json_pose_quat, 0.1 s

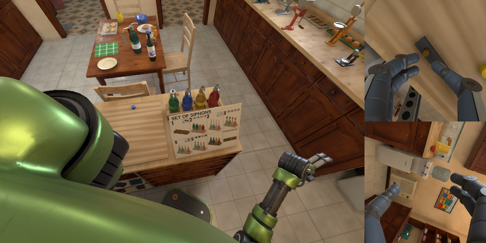R 512 -437 250, 64 -73 -24, 42 7 91, 80, tips 0 -49 145, 12 47 146, -12 48 146. L 54 693 84, -11 1 -99, 99 -10 -11, 18, tips 0 18 146, 12 -17 147, -12 -17 147. Base. Camera 92 33 885, 47 24 -85, 45 -89 0
{"right": {"position": [0.512, -0.437, 0.250], "rotation": [0.608, 0.673, 0.407, 0.107], "gripper": 0.080, "thumb": [0.000, -0.049, 0.145], "index": [0.012, 0.047, 0.146], "middle": [-0.012, 0.048, 0.146]}, "left": {"position": [0.054, 0.693, 0.084], "rotation": [0.039, -0.740, -0.670, 0.037], "gripper": 0.018, "thumb": [0.000, 0.018, 0.146], "index": [0.012, -0.017, 0.147], "middle": [-0.012, -0.017, 0.147]}, "base": [0.000, 0.000, 0.000]}

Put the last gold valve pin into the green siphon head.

{"right": {"position": [0.512, -0.437, 0.249], "rotation": [0.607, 0.673, 0.407, 0.108], "thumb": [0.000, -0.050, 0.145], "index": [0.012, 0.048, 0.146], "middle": [-0.012, 0.049, 0.146]}, "left": {"position": [0.052, 0.695, 0.072], "rotation": [0.042, -0.740, -0.670, 0.037], "gripper": 0.019, "thumb": [0.000, 0.019, 0.146]}}
